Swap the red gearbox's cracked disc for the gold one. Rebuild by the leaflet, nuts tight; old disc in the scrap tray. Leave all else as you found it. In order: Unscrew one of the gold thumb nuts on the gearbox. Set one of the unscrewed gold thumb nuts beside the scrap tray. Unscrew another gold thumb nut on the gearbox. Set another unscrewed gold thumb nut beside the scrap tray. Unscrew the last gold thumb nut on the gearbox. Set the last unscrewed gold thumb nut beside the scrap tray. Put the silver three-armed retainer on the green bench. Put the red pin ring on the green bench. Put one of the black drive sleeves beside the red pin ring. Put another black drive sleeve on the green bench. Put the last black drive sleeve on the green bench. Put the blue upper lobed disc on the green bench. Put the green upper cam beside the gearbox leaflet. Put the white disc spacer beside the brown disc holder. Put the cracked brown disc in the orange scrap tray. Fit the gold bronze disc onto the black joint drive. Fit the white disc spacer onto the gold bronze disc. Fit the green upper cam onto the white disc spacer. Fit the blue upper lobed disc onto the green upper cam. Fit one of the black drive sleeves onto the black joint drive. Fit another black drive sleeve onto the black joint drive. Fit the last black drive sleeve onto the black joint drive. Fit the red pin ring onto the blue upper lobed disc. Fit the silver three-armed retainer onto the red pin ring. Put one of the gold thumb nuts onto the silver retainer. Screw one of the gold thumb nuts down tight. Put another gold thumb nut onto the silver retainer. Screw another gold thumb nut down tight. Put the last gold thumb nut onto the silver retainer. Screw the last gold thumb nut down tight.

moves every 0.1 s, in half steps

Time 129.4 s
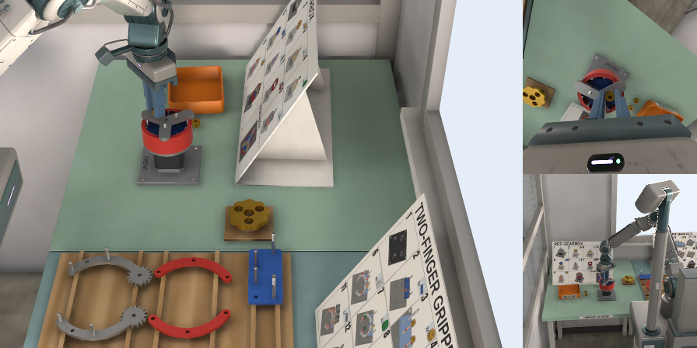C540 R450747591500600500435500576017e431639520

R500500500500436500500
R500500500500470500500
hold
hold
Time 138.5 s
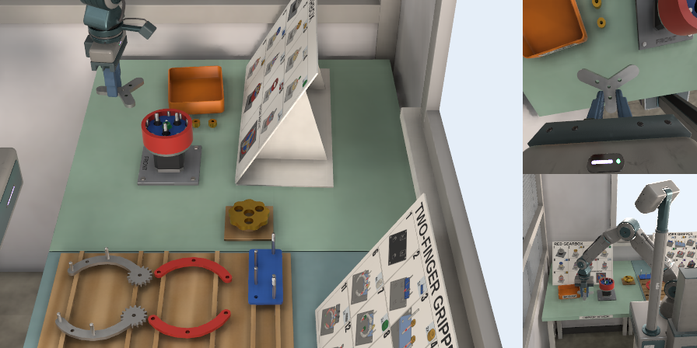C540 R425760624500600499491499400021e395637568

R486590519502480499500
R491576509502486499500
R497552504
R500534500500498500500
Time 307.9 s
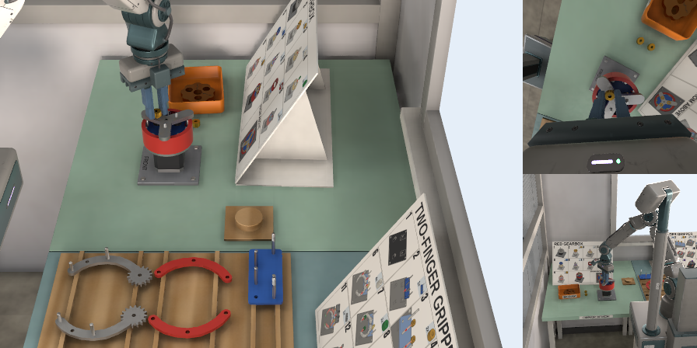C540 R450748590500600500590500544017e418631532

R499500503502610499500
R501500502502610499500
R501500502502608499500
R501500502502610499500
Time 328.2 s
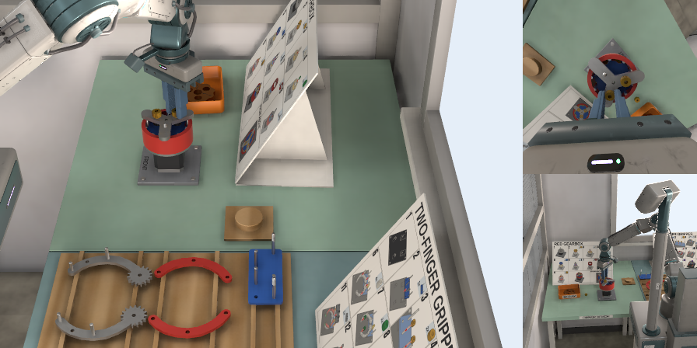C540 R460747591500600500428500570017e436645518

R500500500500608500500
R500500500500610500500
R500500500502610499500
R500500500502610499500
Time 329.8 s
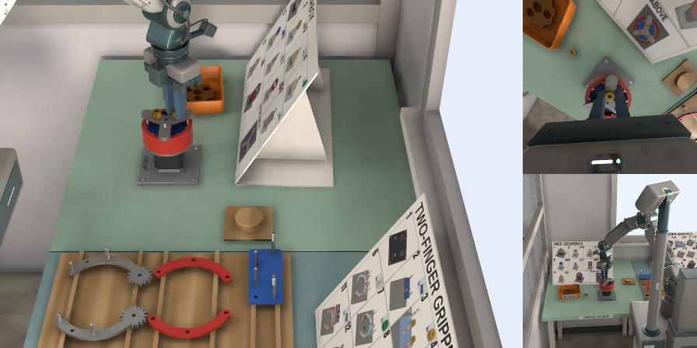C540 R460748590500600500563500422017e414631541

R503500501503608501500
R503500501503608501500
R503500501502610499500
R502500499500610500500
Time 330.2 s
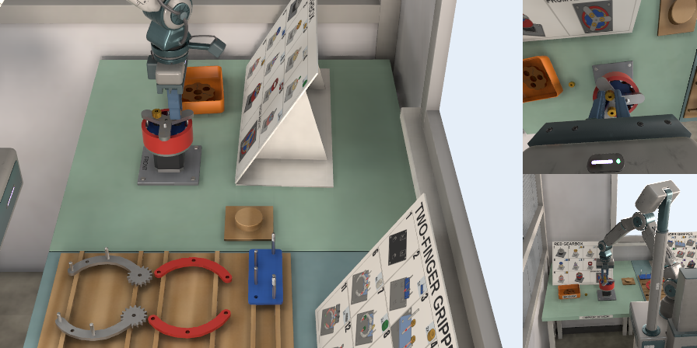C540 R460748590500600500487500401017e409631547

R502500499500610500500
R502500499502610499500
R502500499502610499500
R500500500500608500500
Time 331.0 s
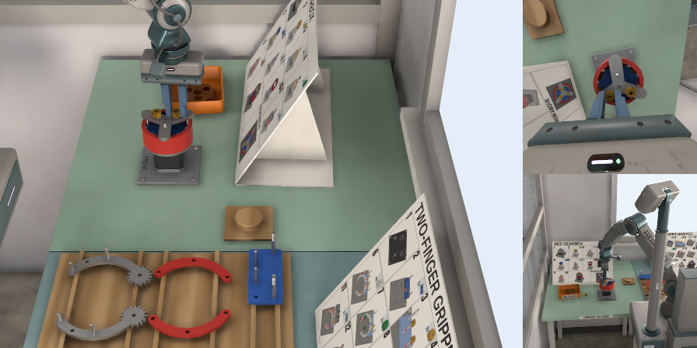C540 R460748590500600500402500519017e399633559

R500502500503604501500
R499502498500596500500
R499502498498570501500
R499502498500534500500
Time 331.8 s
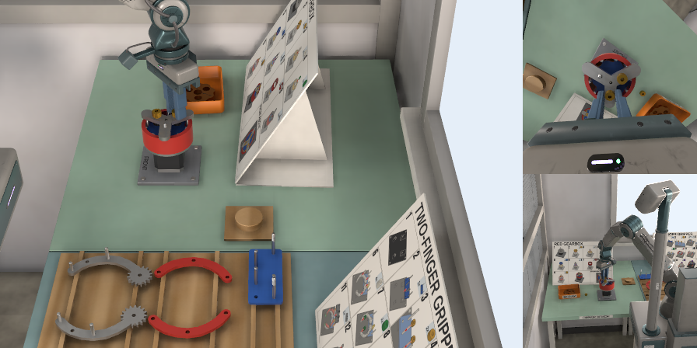C540 R460748590500600500439500579028e395635565

R500500500
hold
R499500498502494499500
R500500500500464500500
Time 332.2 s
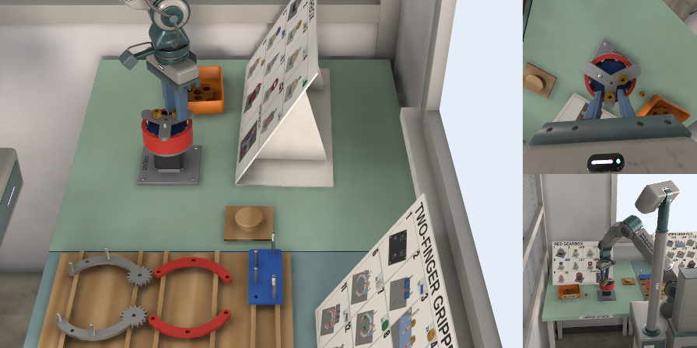C540 R460748590500600500437500578028e395635564

R500500500500430500500
R502500499500406500500
R500498500500396500500
R500498500499392498500
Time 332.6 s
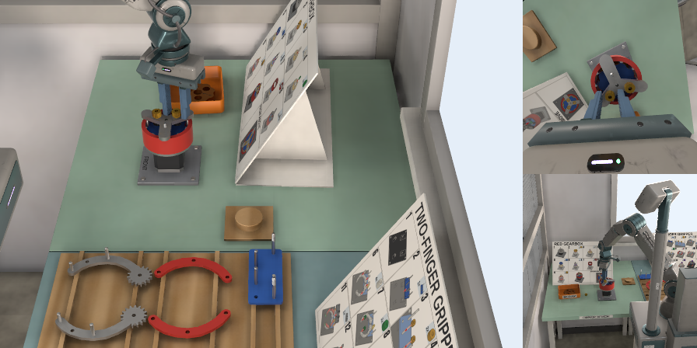C540 R460748590500600500403500525028e399633560

R500500500499390498500
R500500500500390500500
R502498499500390500500
R500498500500390500500
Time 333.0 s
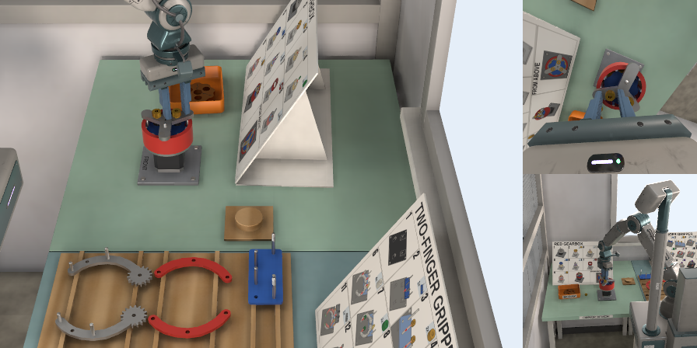C540 R460748590500600500415500447028e404631553

R499500498500392500500
R500500500499392498500
R500500500499390498500
R500500500498390501500
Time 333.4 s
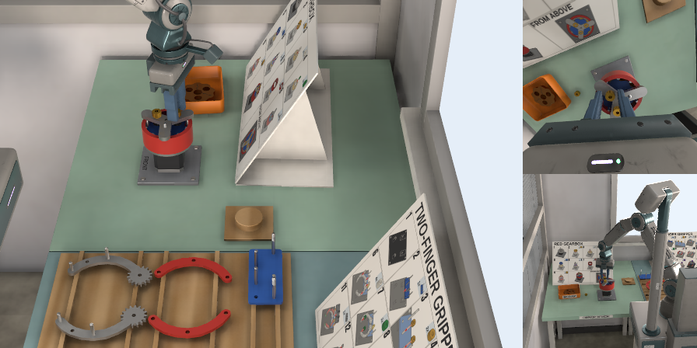C540 R460748591501600500481501402028e409631548

R501500497498392501500
R500500500500392500500
R498500501499390498500
R500500500499390498500
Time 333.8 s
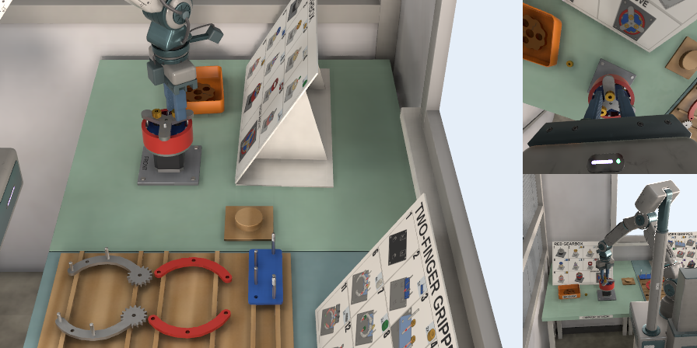C540 R460748591500600500558500419028e414631542

R499500498498390501500
R501500497498392501500
R500500500500392500500
R500500500500390500500
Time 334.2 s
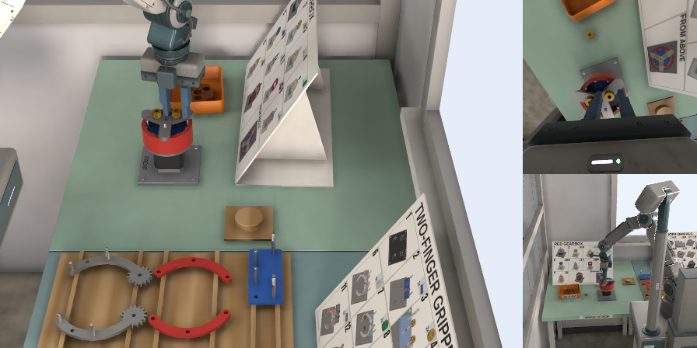C540 R460748591500600500599500486028e419633536

R500500500500390500500
R500500500500392500500
R500500500499390498500e530516468
R500500500499390498500
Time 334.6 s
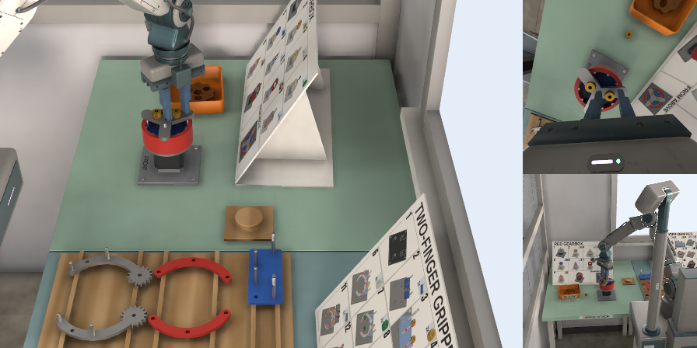C540 R460748591500600500578500563028e425636530

R502500499500392500500
R500500500500392500500
R500500500500390500500
R499502498498390501500
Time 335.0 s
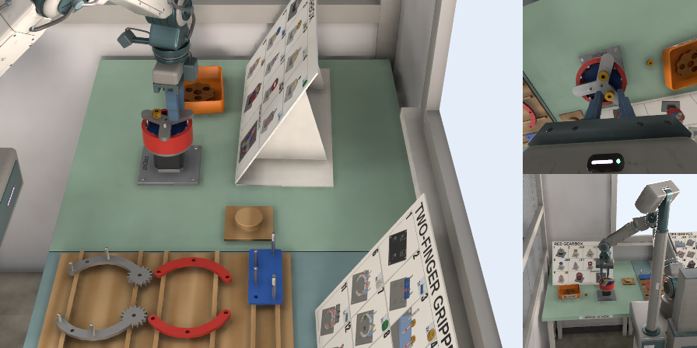C540 R460748591500600500507500600028e431640523

R500500500500390500500
R500500500500390500500
R500500500500392500500
R500500500500400500500
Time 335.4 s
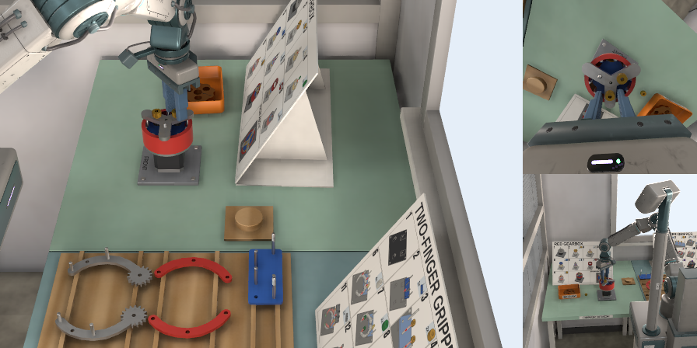C540 R460748591500600500433500574028e436645518

R500500500500414500500
R500500500500448500500
hold
R500500500500498500500
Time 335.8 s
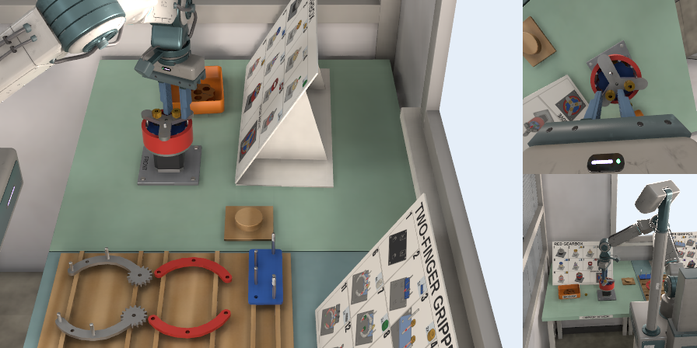C540 R460748591500600500409500540028e439648515

hold
R499500498500500500482
hold
hold
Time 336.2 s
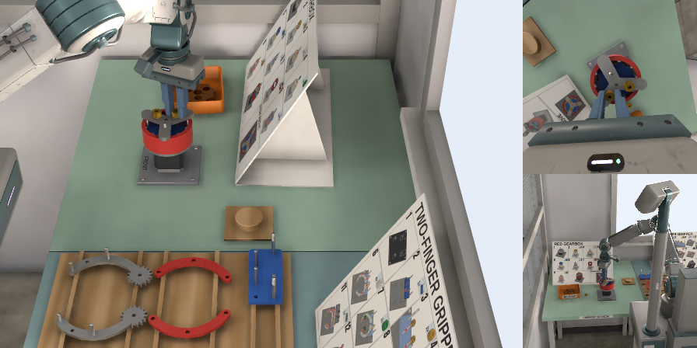C540 R460748591500600500408500540017e439648515

R500500500
R500500500500506500500
R500500500500538500500
R500500500500572500500
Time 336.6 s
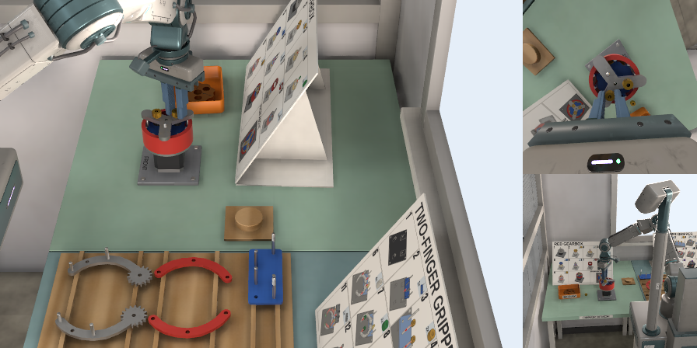C540 R460748591500600500418500557017e438647516

R500500500500594500500
R500500500500604500500
R500500500500608500500
R500500500500610500500
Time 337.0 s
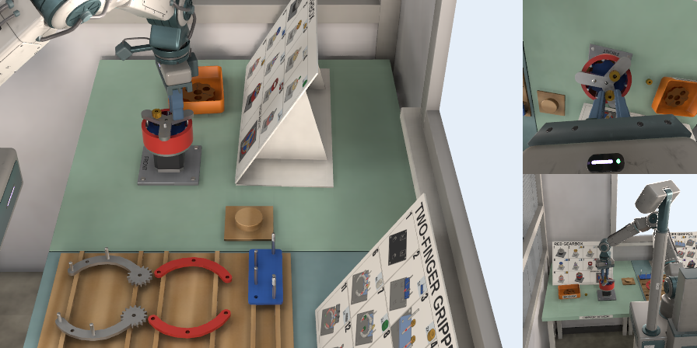C540 R460748591500600500481500598017e433642521

R500500500500610500500
R500500500500608500500
R500500500502608499500
R500500500502610499500
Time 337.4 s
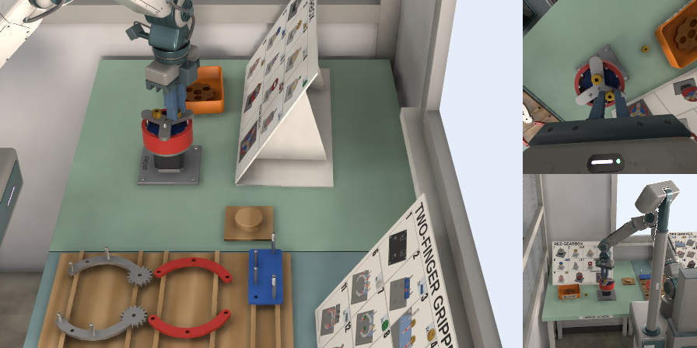C540 R460748590500600500558500581017e427637527

R500500500500610500500
R500500500500610500500
R500500500500610500500
R500500500502610499500
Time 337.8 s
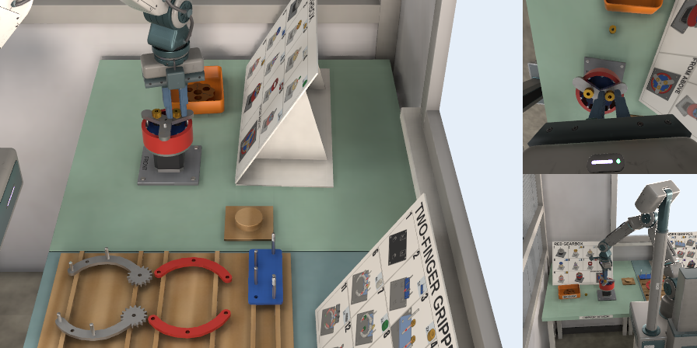C540 R460748590500600500599500513017e422634533

R501500502502608499500
R501500502500608500500
R501500502500610500500
R501500502502610499500
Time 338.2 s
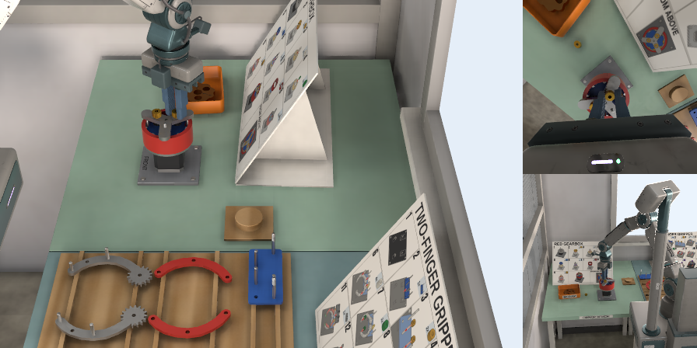C540 R460748590500600500577500437017e416632540

R501500502502608499500
R503500501502608499500
R503500501500610500500
R503500501503610501500
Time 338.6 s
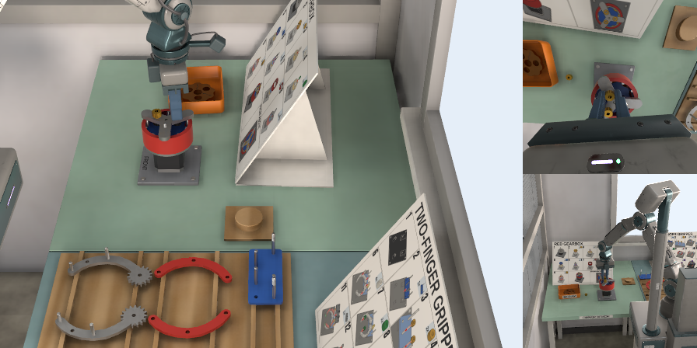C540 R460748590500600500507500400017e411631545

R502500499502610499500
R502500499500610500500
R502500499500610500500
R500500500500608500500
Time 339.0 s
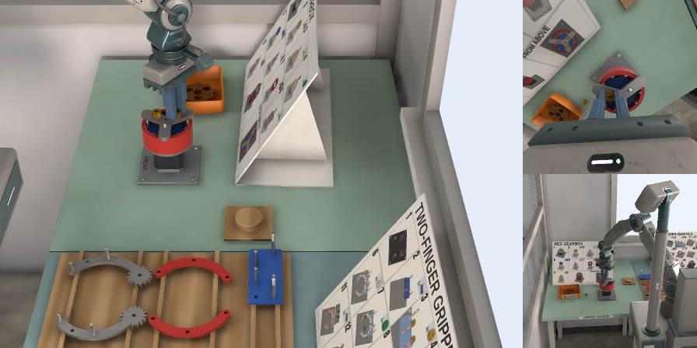C540 R460748590500600500432500426017e406631551

R500500500502608499500
R500500500502610499500
R500500500500610500500
R500500500500610500500
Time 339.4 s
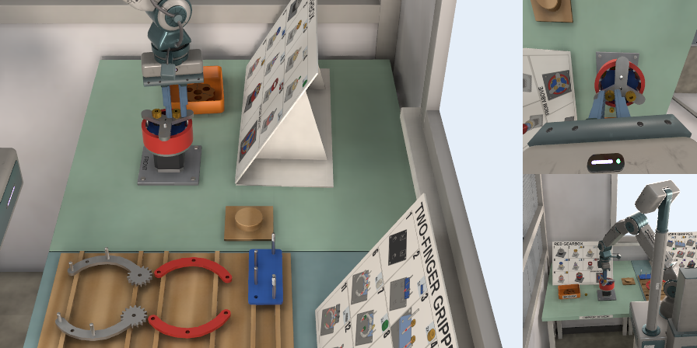C540 R460748590500600500400500498017e401632557

R500500500502610499500
R500502500502608499500
R499502498501602502500
R499502498501588502500
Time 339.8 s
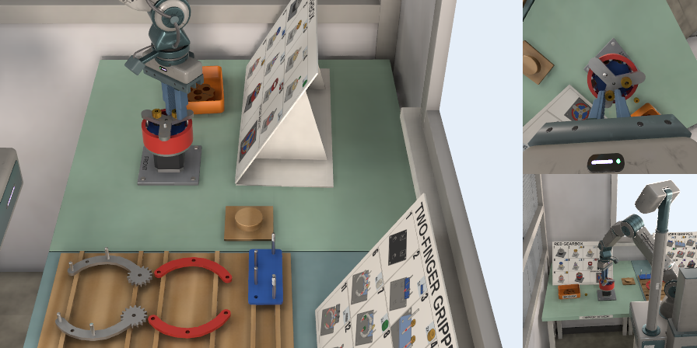C540 R460748590500600501427499568017e397634563

R500502500500554500500
hold
R500500500500504500500
hold
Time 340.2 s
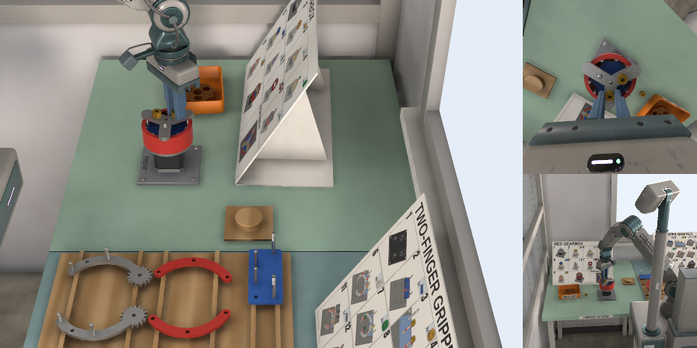C540 R460748590500600500438500579017e395635565

R500500500500504500500
R499502498500528500500
R499502498501548502500e480516529
R500500500501538502500
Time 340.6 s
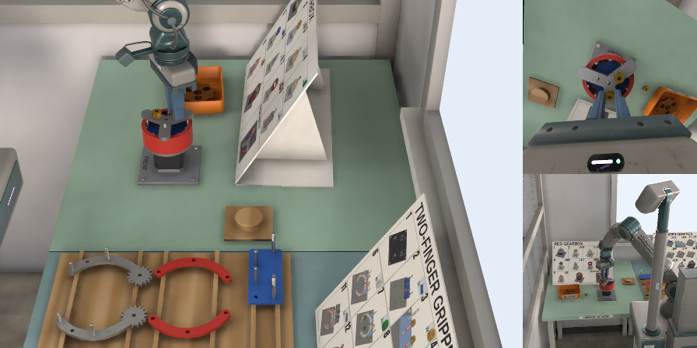C540 R460748590500600501456499590017e393636567

hold
hold
R500500500500502500511
hold
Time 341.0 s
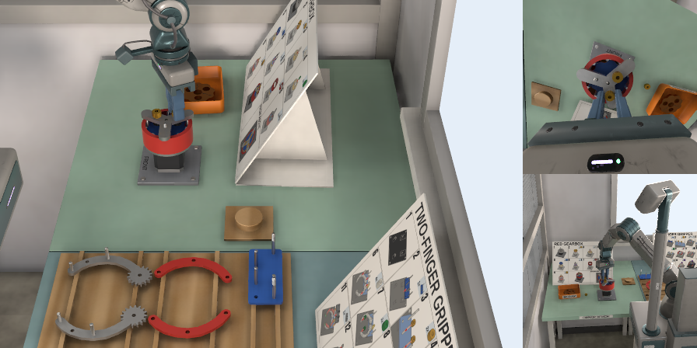C540 R460748590500600500459500591028e392637569

hold
hold
R500498500
R500488500e490498503
R500476500500498500500e484496504
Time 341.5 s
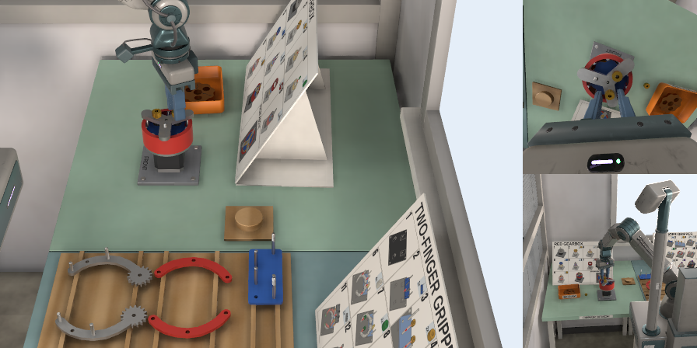C540 R460747590500600500459500591028e391637569

R498464505500486500500e480492502
R499458514500470500500
R496468539499444498500
R496488559499420498500
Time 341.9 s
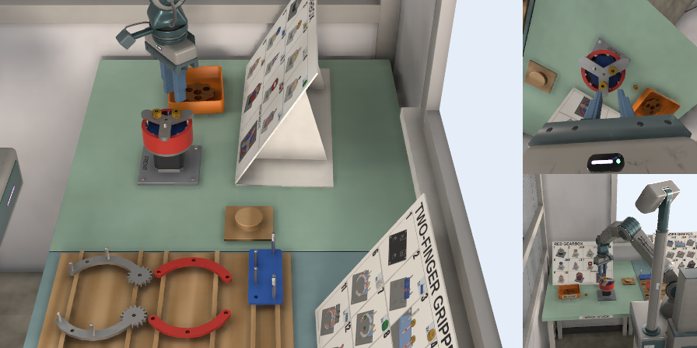C540 R459740596500600500433500575028e389635568

R496510571500406500500
R494524572498402501500
R494538567499402498500
R494546565500400500500
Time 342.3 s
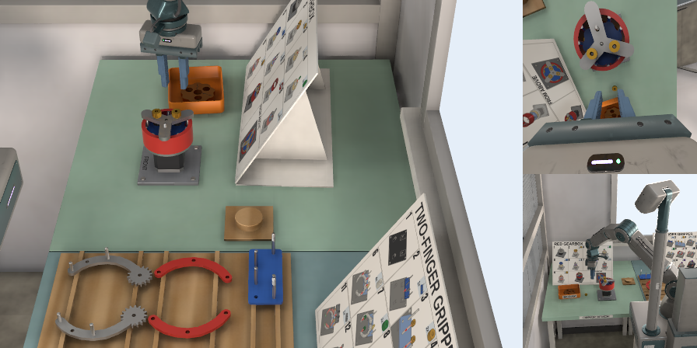C540 R458746611500600500401500511028e393639571

R498556554500400500500
R499564544502402499500
R498568533502406499500
R497566524500414500500
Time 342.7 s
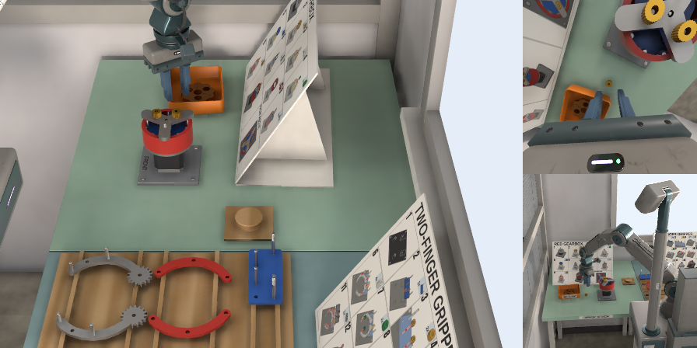C540 R458760620500600500418500443028e401648574

R498554513500444500500
R500536504502476499500
R500516500
hold
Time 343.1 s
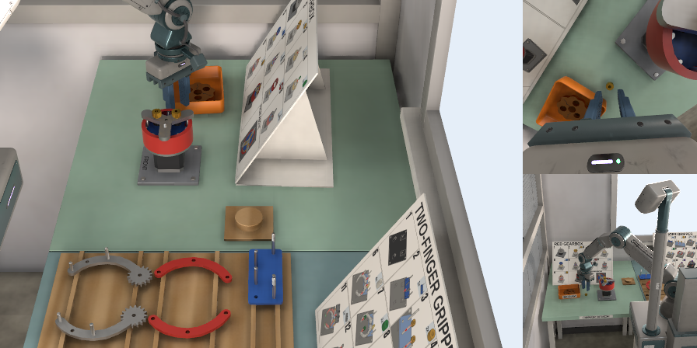C540 R457766621500600500429500429028e405652576

hold
hold
R500510500
R500522500
R500528500
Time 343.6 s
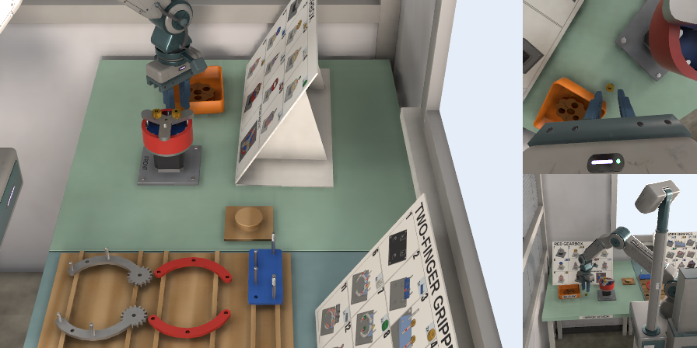C540 R457769621500600500429500429028e406654576

R500528500
R500526500
R500526500
R499524498
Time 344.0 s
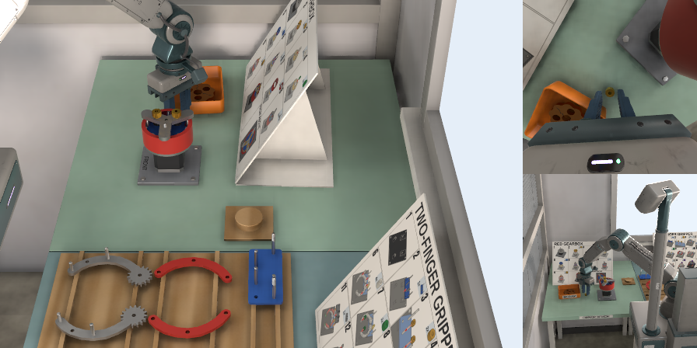C540 R457775621500600500429500429028e407657578

R500522500
R500512500
hold
hold
R500500500500500500482
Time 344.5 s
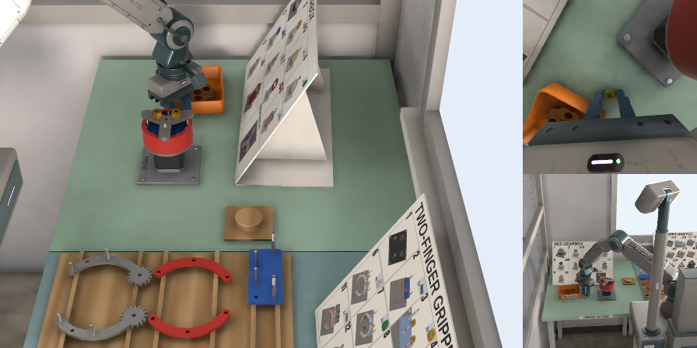C540 R457777621500600500429500429028e408659578

R500500500
hold
hold
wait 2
R499486498500494500500
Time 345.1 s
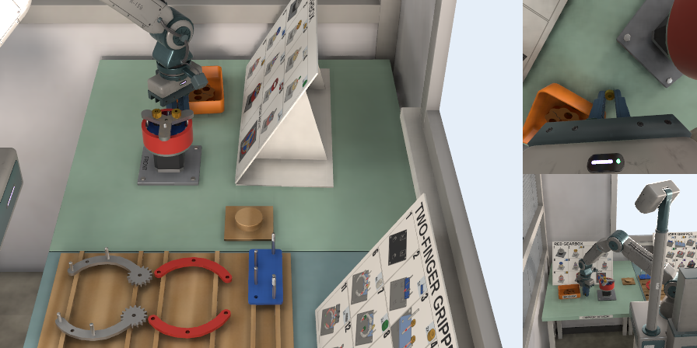C540 R457777621500600500429500429017e408659578

R499472498500484500500
R499458498499452498500
R501454497497420499500
R500454496498404501500
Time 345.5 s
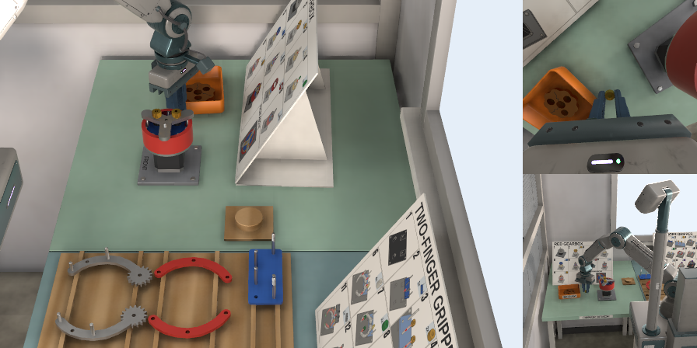C540 R457770621501600500457500410017e408654574

R501456493498398501500
R500456491500394500500
R499458489500394500500
R499458487500396500500
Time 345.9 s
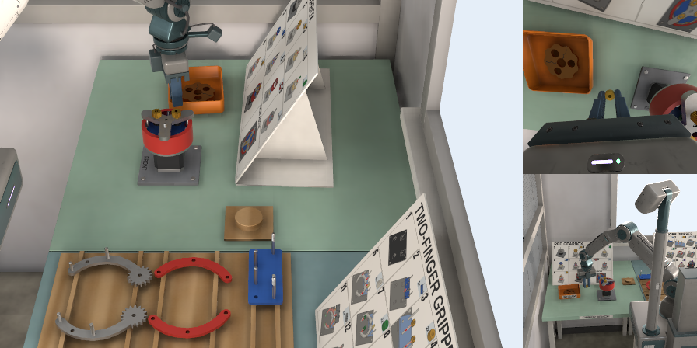C540 R457760619500600500532500405017e412647566

R499458487498396501500
R499460485497394499500
R498462480499394498500
R498464476500394500500
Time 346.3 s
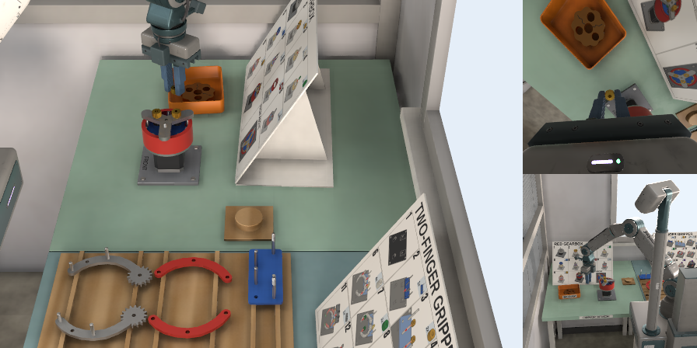C540 R457752616501600500590499456017e416642557

R500464475498396501500
R499466473498396501500
R498468471500394500500
R498470467500394500500
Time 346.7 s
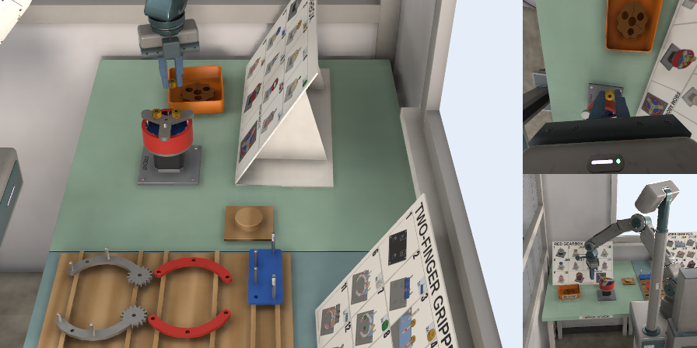C540 R457744610500600500595500532017e419638546

R497474465500394500500
R496478463498394501500
R498480462498396501500
R498482460500396500500
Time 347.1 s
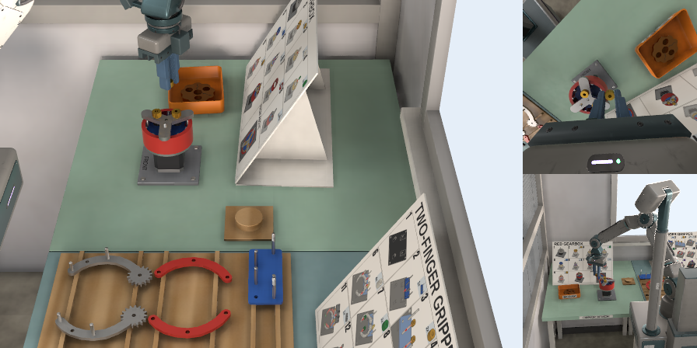C540 R456739603500600500544500590017e422635536

R498486458500394500500
R498490458500394500500
R498496458498394501500
R497500456498394501500
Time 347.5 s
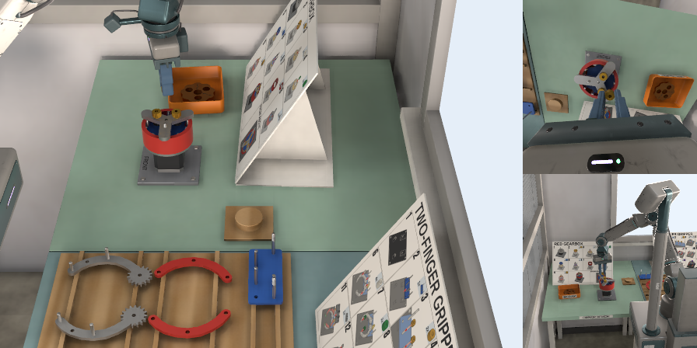C540 R456737594500600500467500595017e425634524

R497504456500396500500
R498512458500398500500
R497520461498408501500e532526446
R498526471498442501500e538536452
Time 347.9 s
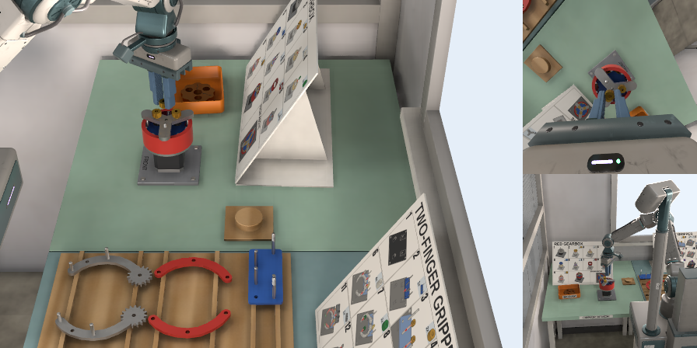C540 R455739585500600500412500548017e430637513

R499526482e532534467
R499516494
R499506498500500500500
R500500500
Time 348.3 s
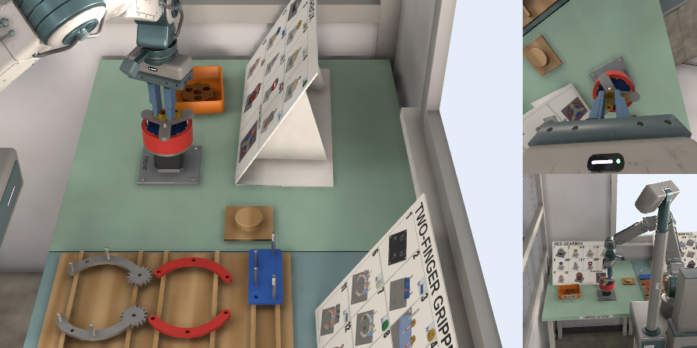C540 R455743583500600500408500539017e434641509

hold
hold
R500502500
R502506499
R502510499
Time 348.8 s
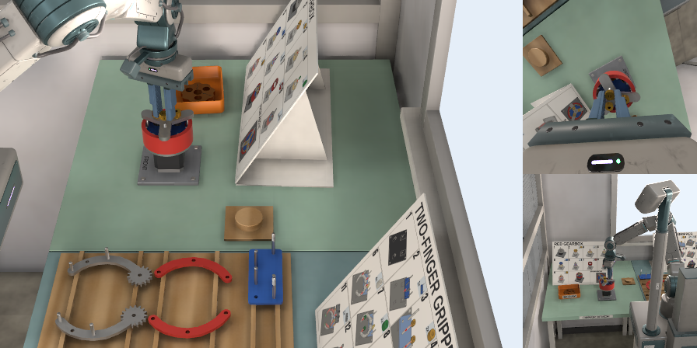C540 R455743583500600500408500539017e434642509

R500510500502500499500
R500510500
R500510500
R500510500
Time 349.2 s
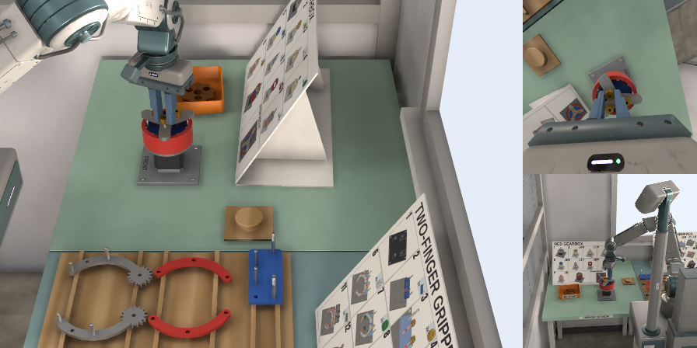C540 R455746583500600500408500539017e435642509

R500510500
R500508500
hold
hold
